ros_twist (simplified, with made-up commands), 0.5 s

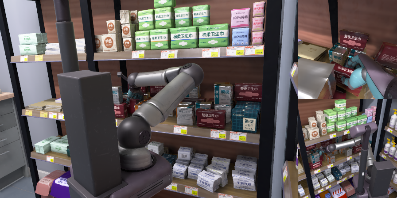R 432 514 971, -12 53 -84, 92 37 10, 24, tips 16 27 124, 21 66 125, 4 67 125, -13 65 122, -28 66 109. Base. Camera -391 -607 1330, 64 73 -25, 74 -67 -7

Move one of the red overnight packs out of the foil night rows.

twist: {linear: {x: 0.000, y: 0.000, z: 0.040}, angular: {x: 0.00, y: 0.00, z: 0.00}}
gripper: {position: 0.011}
thumb: {thumb_x: -0.002, thumb_y: -0.012, thumb_z: 0.004}
index: {index_x: 0.000, index_y: 0.002, index_z: 0.002}
middle: {middle_x: 0.000, middle_y: 0.000, middle_z: 0.000}
ring: {ring_x: 0.001, ring_y: -0.002, ring_z: -0.001}
little: {little_x: 0.000, little_y: -0.002, little_z: 0.000}
cmd_vel: {linear: {x: 0.000, y: 0.000}, angular: {z: 0.000}}
